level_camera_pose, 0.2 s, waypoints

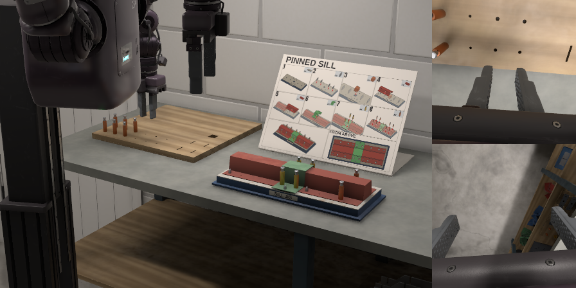R -24 312 1226, 0 100 0, 18 0 98, 110. L -208 637 2073, 0 100 0, 83 0 -56, 27. Base. Camera 746, 0 33 94, 100 1 0
R494578556500600500518500598110 L448659768500600500583500444027 B500500500

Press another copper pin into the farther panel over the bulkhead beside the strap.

R494578557500600500518500598110 L437660776500600500583500444027
